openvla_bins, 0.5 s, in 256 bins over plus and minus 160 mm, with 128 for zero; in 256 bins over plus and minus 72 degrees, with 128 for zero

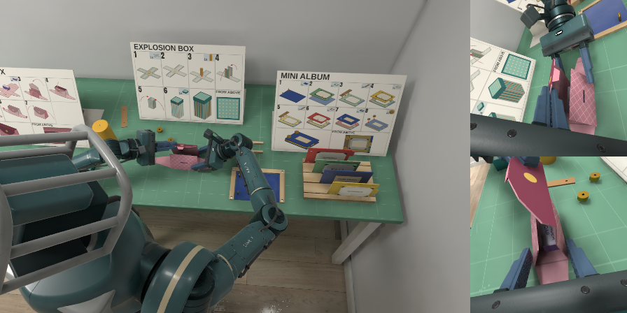R -141 12 1204, -77 25 58, 11 -85 52, 53. L -214 -39 1135, 81 -11 57, -7 96 28, 0. Base. Camera 1056, -3 -52 -85

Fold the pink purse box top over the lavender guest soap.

128 128 128 128 128 128 122 128 128 127 129 129 127 0 128 128 128
